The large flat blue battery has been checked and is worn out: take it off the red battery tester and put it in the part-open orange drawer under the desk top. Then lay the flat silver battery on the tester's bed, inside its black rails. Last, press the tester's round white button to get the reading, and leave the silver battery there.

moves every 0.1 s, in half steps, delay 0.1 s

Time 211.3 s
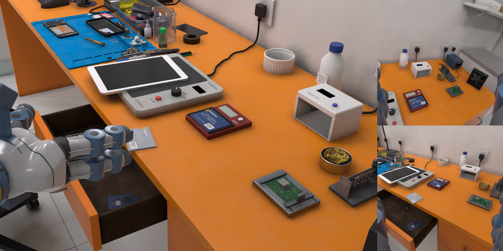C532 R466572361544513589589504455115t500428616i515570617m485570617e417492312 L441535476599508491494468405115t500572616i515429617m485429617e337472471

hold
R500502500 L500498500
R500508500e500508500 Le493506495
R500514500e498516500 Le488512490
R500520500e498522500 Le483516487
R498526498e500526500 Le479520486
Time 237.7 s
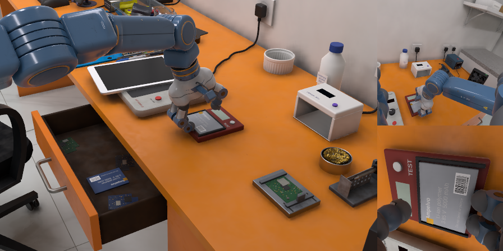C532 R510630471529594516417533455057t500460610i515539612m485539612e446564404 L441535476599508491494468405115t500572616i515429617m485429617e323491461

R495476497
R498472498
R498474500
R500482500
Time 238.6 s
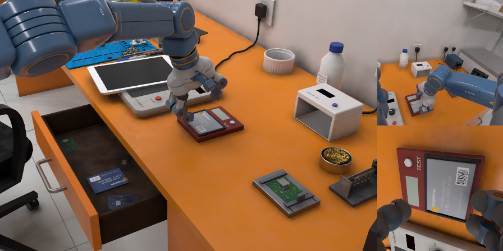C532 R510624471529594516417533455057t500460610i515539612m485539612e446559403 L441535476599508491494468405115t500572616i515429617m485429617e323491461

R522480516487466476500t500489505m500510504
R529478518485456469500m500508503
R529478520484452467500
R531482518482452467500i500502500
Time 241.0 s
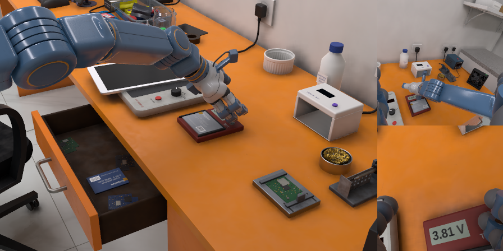C532 R527623482564568535519531407091t500443616i515556617m485557618e445564406 L441535476599508491494468405115t500572616i515429617m485429617e323491461

R440440470495494497500m501499500
R424458464493494495500
R421468460491492496500
R426472463493492497500
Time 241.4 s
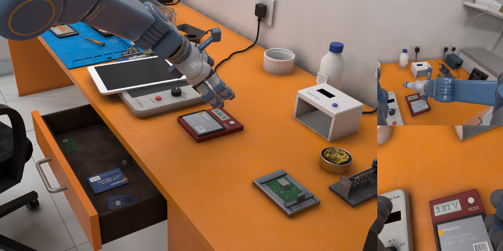C532 R515611476565568535523526406100t500438616i515560617m484562617e443539398 L441535476599508491494468405115t500572616i515429617m485429617e323491461

R444480471494494499500m500499500
R463488482
R482494494
hold
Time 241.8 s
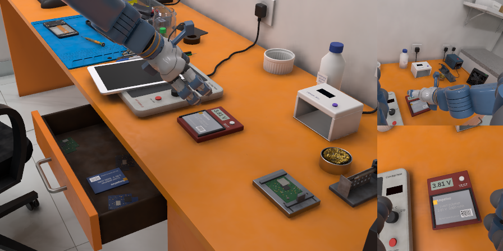C532 R503606470564568535528522407100t500438616i515560617m485561617e439526393 L441535476599508491494468405115t500572616i515429617m485429617e323491461

R500498500
hold
R500498500500500498500
hold
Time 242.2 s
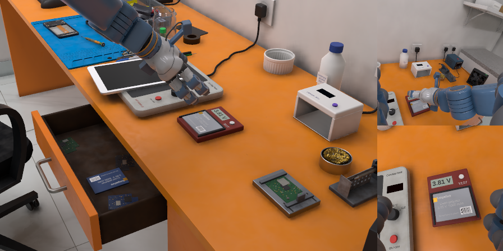C532 R502606470564568535528522406100t500438616i515560617m485561617e438526393 L441535476599508491494468405115t500572616i515429617m485429617e323491461

R498500500
hold
hold
hold
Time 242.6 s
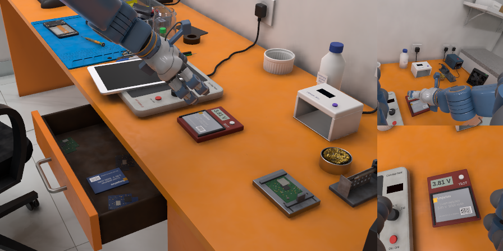C532 R502606470564568535528521406100t500438616i515560617m485561617e438526393 L441535476599508491494468405115t500572616i515429617m485429617e323491461

hold
hold
hold
hold
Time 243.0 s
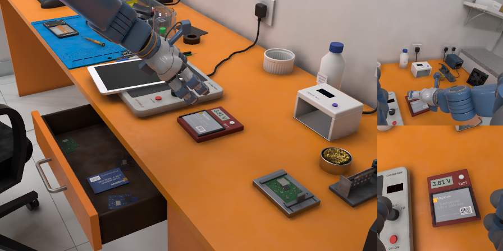C532 R502606470564568535528521406100t500438616i515560617m485561617e438526393 L441535476599508491494468405115t500572616i515429617m485429617e323491461

hold
hold
hold
hold
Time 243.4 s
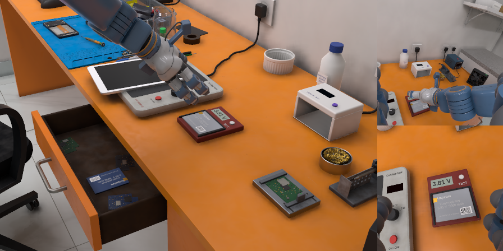C532 R502606470564568535528521406100t500438616i515560617m485561617e438526393 L441535476599508491494468405115t500572616i515429617m485429617e323491461

done
